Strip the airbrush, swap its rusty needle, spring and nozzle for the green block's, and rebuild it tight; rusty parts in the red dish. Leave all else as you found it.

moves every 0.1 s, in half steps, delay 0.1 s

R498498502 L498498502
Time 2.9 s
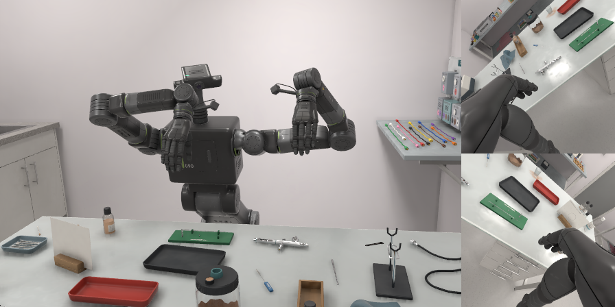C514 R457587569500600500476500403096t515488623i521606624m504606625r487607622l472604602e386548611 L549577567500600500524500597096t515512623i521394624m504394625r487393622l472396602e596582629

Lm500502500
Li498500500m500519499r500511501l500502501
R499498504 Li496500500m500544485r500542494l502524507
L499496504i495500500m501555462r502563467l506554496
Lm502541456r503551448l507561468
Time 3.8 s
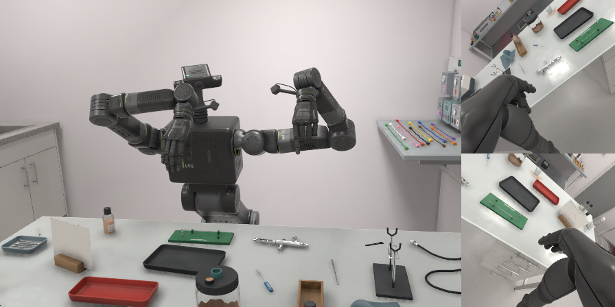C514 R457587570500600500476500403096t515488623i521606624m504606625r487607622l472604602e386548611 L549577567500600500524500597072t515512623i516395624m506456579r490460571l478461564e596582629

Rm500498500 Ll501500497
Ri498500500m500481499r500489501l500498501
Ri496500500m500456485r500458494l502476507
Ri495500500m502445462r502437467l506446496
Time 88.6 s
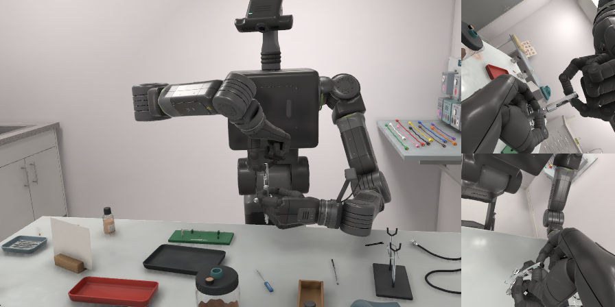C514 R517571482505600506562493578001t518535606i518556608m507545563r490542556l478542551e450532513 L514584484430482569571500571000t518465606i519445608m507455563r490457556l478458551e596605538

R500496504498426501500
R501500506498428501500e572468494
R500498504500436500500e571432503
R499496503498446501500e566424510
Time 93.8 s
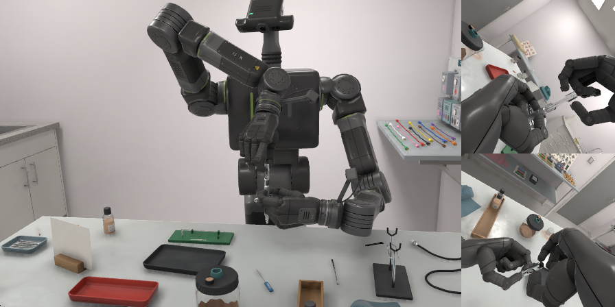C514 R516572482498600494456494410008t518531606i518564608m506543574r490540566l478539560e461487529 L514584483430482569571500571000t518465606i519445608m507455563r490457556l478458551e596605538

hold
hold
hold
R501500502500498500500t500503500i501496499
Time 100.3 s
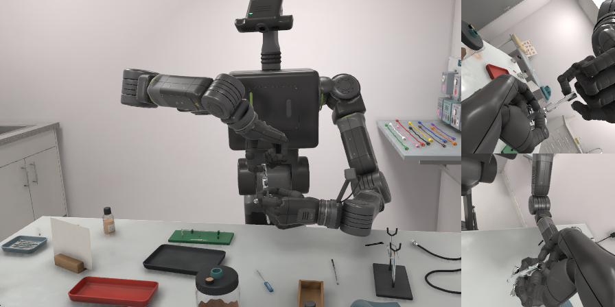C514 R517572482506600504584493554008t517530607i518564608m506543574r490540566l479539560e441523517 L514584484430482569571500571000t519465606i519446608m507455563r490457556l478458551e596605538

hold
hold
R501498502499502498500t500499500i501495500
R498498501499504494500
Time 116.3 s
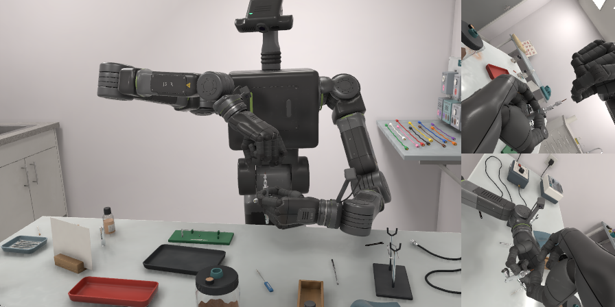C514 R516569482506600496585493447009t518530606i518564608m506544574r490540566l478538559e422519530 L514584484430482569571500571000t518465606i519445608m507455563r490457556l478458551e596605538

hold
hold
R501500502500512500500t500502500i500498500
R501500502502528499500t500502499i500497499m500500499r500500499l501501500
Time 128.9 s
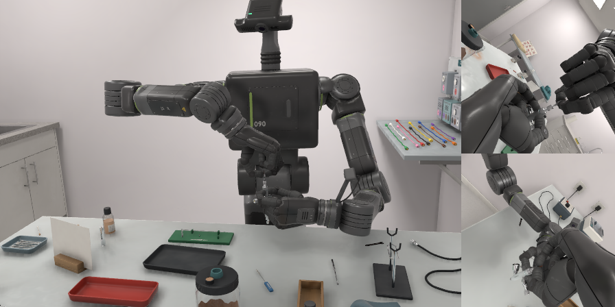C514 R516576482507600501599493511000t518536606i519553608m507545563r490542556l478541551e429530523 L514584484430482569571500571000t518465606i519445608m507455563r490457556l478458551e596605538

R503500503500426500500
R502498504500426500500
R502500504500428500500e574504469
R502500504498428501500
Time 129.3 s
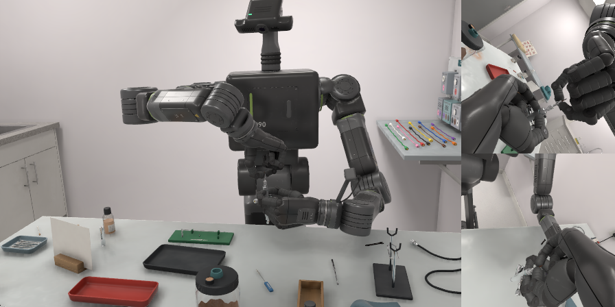C514 R516576482506600505580492560000t518536606i519553608m507545563r490543556l478542551e442534516 L514584483430482569571500571000t518465606i519445608m507455563r490457556l478458551e596605538

R500500504498426501500e578486478
R500500504498426501500
R500498504498426501500
R501498506498426501500e572484490
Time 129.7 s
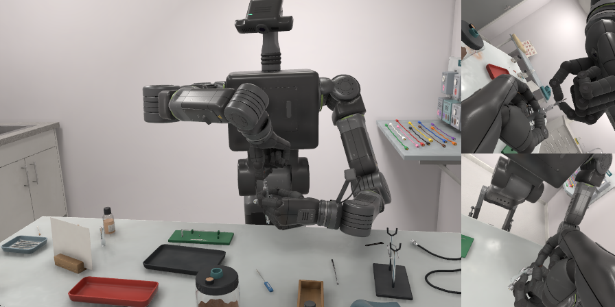C514 R516576483504600506540493591000t518536606i519553608m507545563r490543556l478542551e457533511 L514584484430482569571500571000t518465606i519445608m507455563r490457556l478458551e596606538

R500500504500434500500e565460498
R499498503500446500500e556444503
R497500503498464501500e539454504
R497498503498482501500
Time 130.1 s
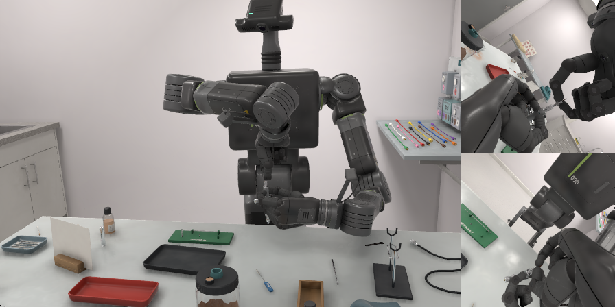C514 R516576483501600507494493600000t518536606i519553608m507545563r490543556l478542551e470526510 L514584484430482569571500571000t518465606i519445608m507455563r490457556l478458551e596605538

hold
hold
hold
R501500502500502500500t500503499i500496498
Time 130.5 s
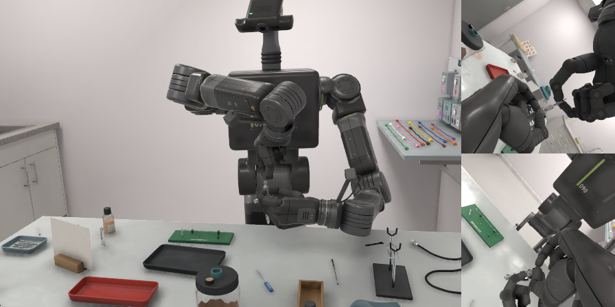C514 R516576483500600507486493599000t518536606i519553608m507545563r490543556l478542551e472523510 L514584484430482569571500571000t518465606i519445608m507455563r490457556l478458551e596605538

R502500504500506500500t500501499i500499499
R502500504500518500500t500499500i500501500
R499500503500534500500t500498500i500502500
R498498501500558500500t500498500i500502500e456496504
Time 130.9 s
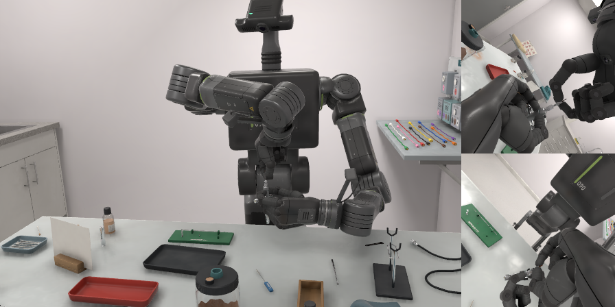C514 R517576483500600507492493599000t518536606i519553607m507545563r490543556l478542551e471523510 L514584484430482569571500571000t518465606i519445608m507455563r490457556l478458551e596605538

R498498501500578500500t500497500i500503500
R498498501500594500500t500495501i499507500m500500502r500499501l500499501e406504515
R498498501500602500500t500497500m500499506r500499502e391522520
R497496499499606498500t500499500r500498506l501498505
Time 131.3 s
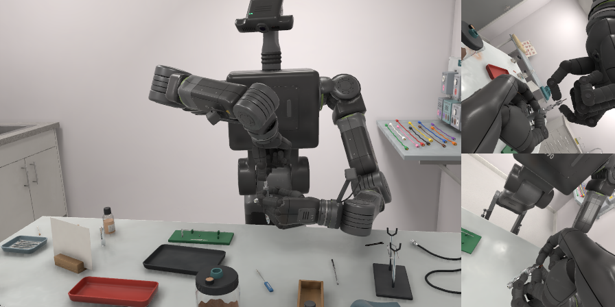C514 R517576483503600506542494590003t518533606i519557608m507545563r490543556l478542551e458523512 L514584483430482569571500571000t518465606i519445608m507455563r490457556l478458551e596605538

R497496499499608498500t500501500m500500506r500499504l501499504
R498496501499608498500m500500506r500498507l501499506e403474552
R501496502499608498500r500499505
R501496502500604500500r500499504l500499504e443438554
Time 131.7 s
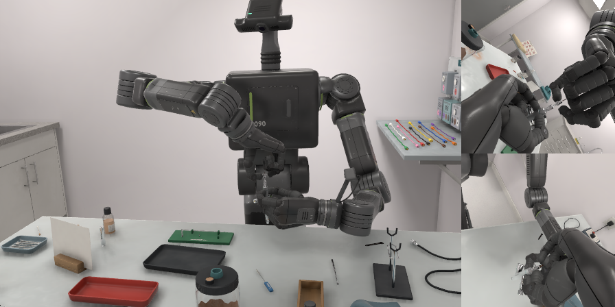C514 R516577482506600503593494536006t518532606i518562608m507544571r490541562l479540556e436523520 L514584484430482569571500571000t518465606i519445608m507455563r490457556l478458551e596605538

R501496502500598500500r500500502l500500502
R500496500497592499500l500500501e508390547
R503498501497586499500
R503496503499576498500
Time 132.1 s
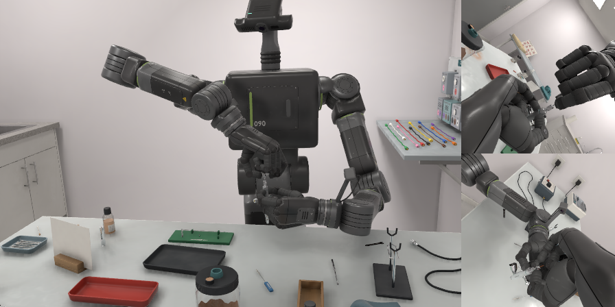C514 R516577482506600498594494467006t518532606i518562608m507544574r490540566l478539560e429506530 L514584484430482569571500571000t518465606i519445608m507455563r490457556l478458551e596605538

R502494504500556500500e608374542
R499496503500538500500e573430527
R498498501502528499500e536470512
R496500500502526499500e520486506
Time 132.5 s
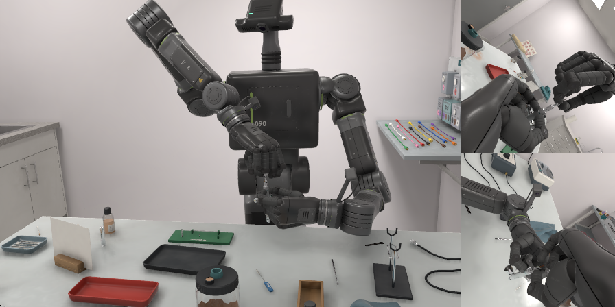C514 R516576482504600496573494432006t518532606i518562608m507544574r490540566l478539560e447482538 L514584484430482569571500571000t518465606i519445608m507455563r490457556l478458551e596605538

R496498502500526500500e505498502
R501496502500526500500
R503496503500526500500e480518489
R501498502500524500500
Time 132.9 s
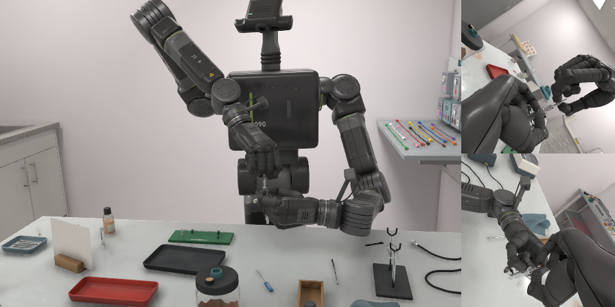C514 R515576482504600496559494420006t518532606i518562608m507544574r490540566l478539560e449481539 L514584483430482569571500571000t518465606i519445608m507455563r490457556l478458551e595605538

R499498503500542500500
R499498503500574500500e521512478 Lt501480489i505521481
R502498504498598501500e529532457
R502498504498608501500e549536448
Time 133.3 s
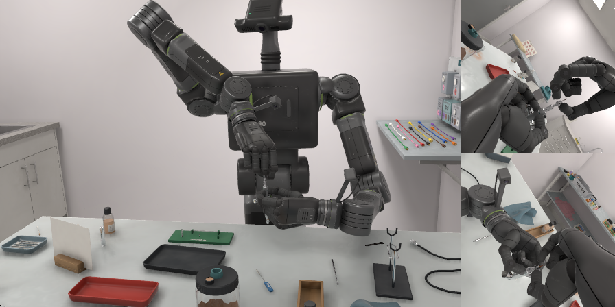C514 R515576482502600495530494405006t518532606i518562608m507544574r490540566l479539560e448484536 L514584484430482569571500571000t518465606i519445608m507455563r490457556l478458551e596605538

R500498504500598500500e564526456
R501498506501580502500e555526462
R501500506501552502500e533528470
R500500504501524502500
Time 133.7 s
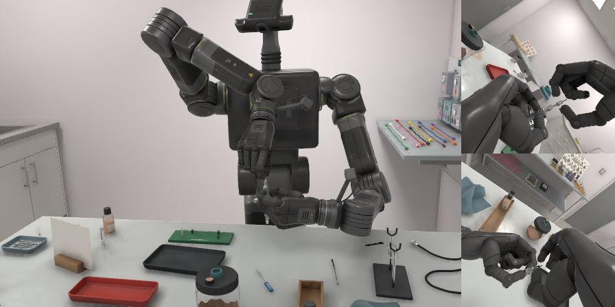C514 R515576482498600494464494407006t518532606i518562608m507544574r490540566l479539560e458490527 L514584483430482569571500571000t518465606i519445608m507455563r490457556l478458551e596605538

hold
hold
hold
hold
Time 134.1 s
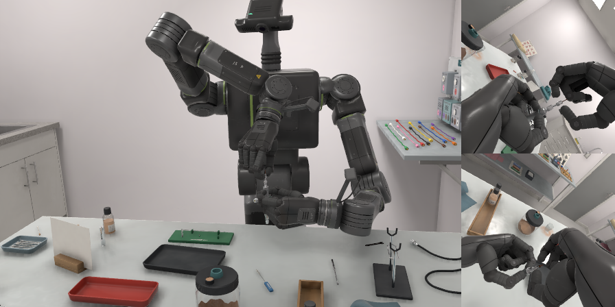C514 R515576482497600494454494411006t518532606i518562608m507544574r490540566l479539560e460493525 L514584484430482569571500571000t518465606i519445608m507455563r490457556l478458551e596605538

R501498502500498500500t500503500i500497500e491508495
R501496502500496500500t500505500i500495500e486514493
R498496501500492500500e482516493
R496498502500488500500i501495500e478516495
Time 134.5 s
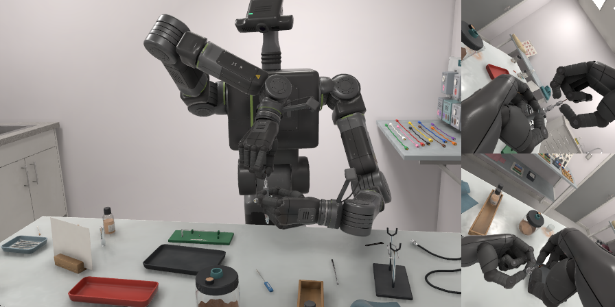C514 R515576482497600494456494410001t518535606i518559608m507544574r490540566l479539560e459494524 L514584484430482569571500571000t518465606i519445608m507455563r490457556l478458551e596605538

R499498503500478500500i501495500
R501498502500466500500t500496500i501495500
R501498502500450500500t500498499i500499499
R498498501500436500500t500501498i500499498m500500499r500500499l500500499
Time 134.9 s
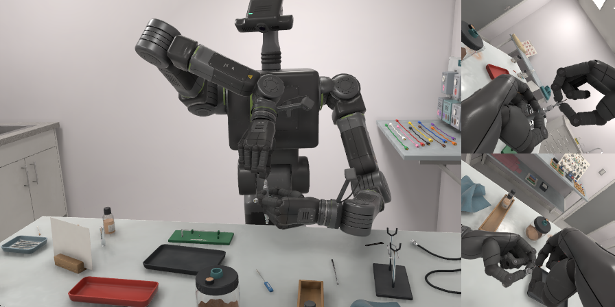C514 R515576482498600494474494404000t518535606i519553608m507544574r490540566l479539560e453496524 L514584484430482569571500571000t518465606i519445608m507455563r490457556l478458551e596605538

R498498501500428500500t500505497i500497497m500500497r500500497l501500497e426518522
R500498500499428498500t501506498i501496498
R503498501499428498500m500500497r500500497
R503498501500426500500i501495498m500500497r500500497l501500498e444520523
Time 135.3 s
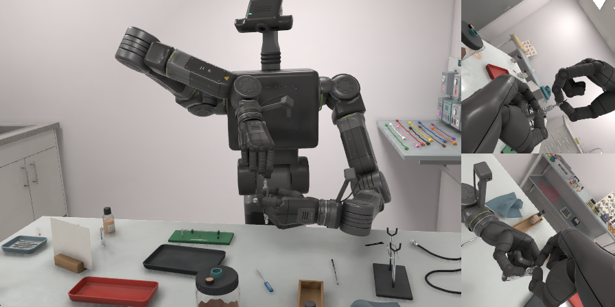C514 R515576482501600494524494403000t518536605i519553607m507544571r490540563l479539557e439500528 L514584484430482569571500571000t517465606i519445608m507455563r490457556l478458551e596605538

R501498502501428502500m500500497l500500498
R502498504500430500500m500500497r500500497l500500498
R503498501500432500500m500500497r500500497l500500498
R503498501500436500500e471554493
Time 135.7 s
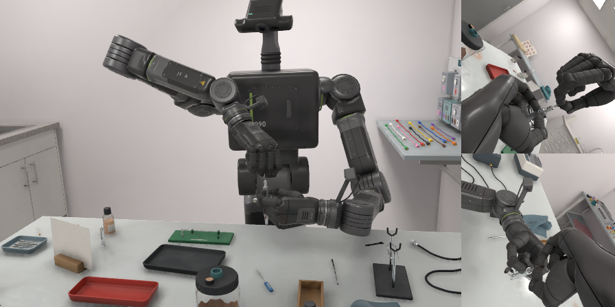C514 R516576482504600496568495427000t518537606i519553607m507544567r490540560l479539555e429504532 L514584484430482569571500571000t517465606i519445608m507455563r490457556l478458551e596605538

R503498501500434500500m500500497r500501498l500501498e468592482
R501500502500430500500
R501500502500426500500
R503498503500424500500m500501498r499501498l500501499
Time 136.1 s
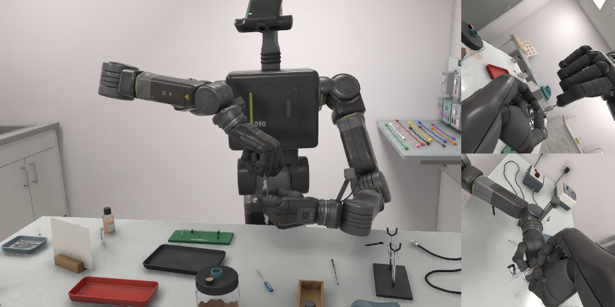C514 R516576481505600498594495467000t518537606i519553607m507544564r491541558l479540552e424519529 L514584483430482569570500571000t517465606i519445608m507455563r490457556l478458551e596605538

R504498505500424500500
R504498505500426500500
R504500505500428500500r500502499l500501499
R502500504498426501500t500503499i501496498e560520462
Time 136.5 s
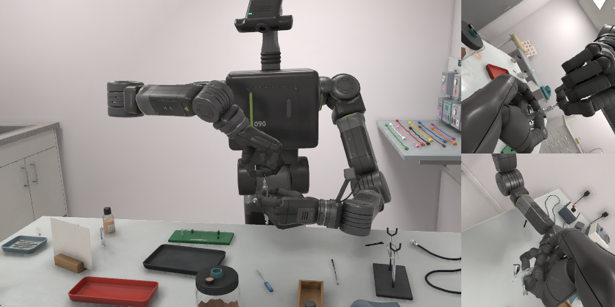C514 R516576482505600502598494519000t518537606i519553608m507545562r490542556l478541552e429530522 L514584484430482569571500571000t517465606i519445608m507455563r490457556l478458551e596605538

R502500504498426501500t499501500i500497499m500500502r500501501l501500500
R502498504500428500500t500501500i500498499m500499503r500499502l501499502e570504466
R502498505500428500500m500499503r500499503
R500498504499426503500t501502499i501497498e576494475
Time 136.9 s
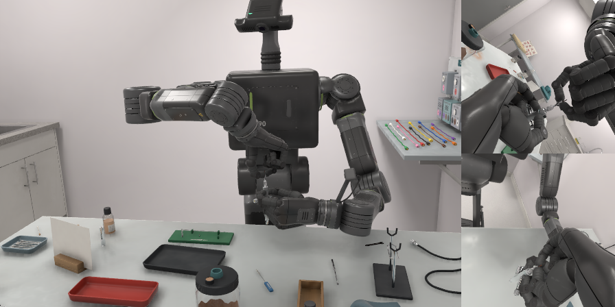C514 R517576482505600504576494565000t517536606i519553608m507544565r490542557l479541552e442533515 L514584483430482569571500571000t517465606i519445608m507455563r490457556l478458551e596605538

R500500504499426503500e578488478
R500498504501428502500t500503499i501496498
R500498504500428500500r500500499
R500500504500426500500m500500499e574486489
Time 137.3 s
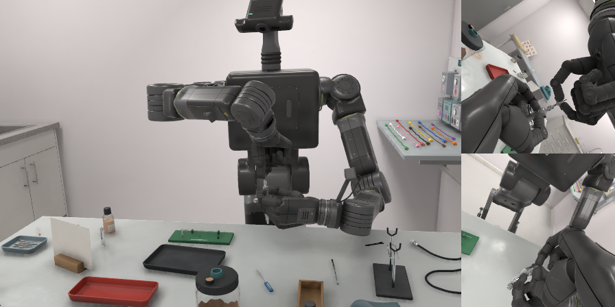C514 R517576483502600505533494594000t518536606i519553608m507544566r490542559l479541553e457532511 L514584484430482569571500571000t517465606i519445608m507455563r490457556l478458551e596605538

R500500504501434502500t500504499l500500499e565458499
R498498505499446503500i500495497m500501498r500501499e553442505
R497498503498466501500t501504498r500501498l500501499e535458504
Ri501495497l500501499
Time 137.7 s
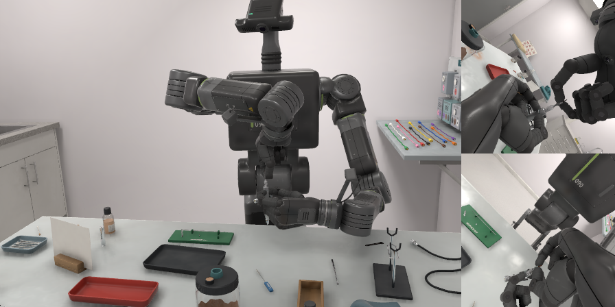C514 R516576483498600505490494599000t517536606i519553608m507545564r490542558l478541552e470525510 L514584484430482569571500571000t517465606i519445608m507455563r490457556l478458551e596605538

R498500501500496500500m500500499
hold
hold
R499500503499502498500t500503499i500496498
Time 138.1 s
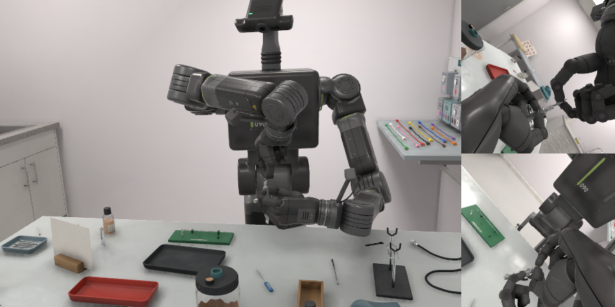C514 R516576483498600506486494599000t518536606i519553608m507545563r490543556l478542551e472523510 L514584483430482569571500571000t517465606i519445608m507455563r490457556l478458551e596605538

R499500503498506496500t500501499i500499499
R497500503499520498500t500499500i500501500 Lt503480489
R499500503500534500500t500498500e477496503
R499498503499556498500t500497500i500502500
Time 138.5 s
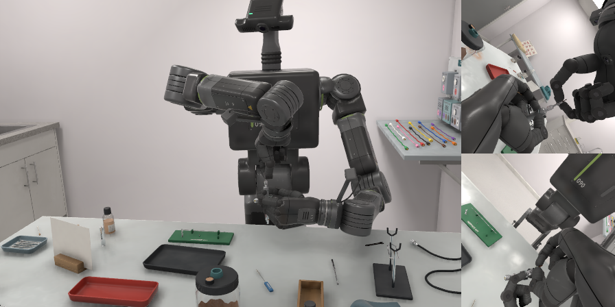C514 R516576483500600505495495600000t517536606i519554608m507545563r490543556l478542551e470523510 L514584484430482569571500571000t518465606i519445608m507455563r490457556l478458551e596605538

R500498500499578498500t500497501i500503500
R498498501501594497500t500495501i499507500m500500502r500499501l500499501
R498498501501604497500t500498500i499507500m500499506r500498504l500500503e393524519
R498496501501606497500r500499503l500499504
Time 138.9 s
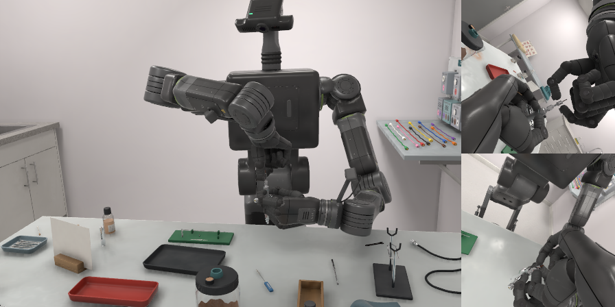C514 R517576483503600504550495587005t517531607i519559608m507545564r490542557l478541552e457523512 L514584483430482569571500571000t518465606i519445608m507455563r490457556l478458551e596605538

R497496499501608497500t500501500m499500506r500499507
R500496500501608497500m499500506l501497504e405476551
R500496500499608498500l501498503
R501496502499604498500m500500502r500500502l501499503e439442555
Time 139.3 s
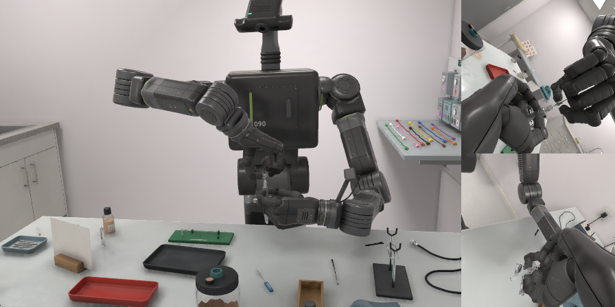C514 R516576482506600502596494528006t517532606i518562608m506544572r490540564l478539557e436523520 L514584484430482569571500571000t518465606i519445608m507455563r490457556l478458551e596605538

R501494502499600498500m500500501
R501496502499588498500m500500501r500500501l500500502e501398546
R501496502499578498500l500500501
R503498503499572498500
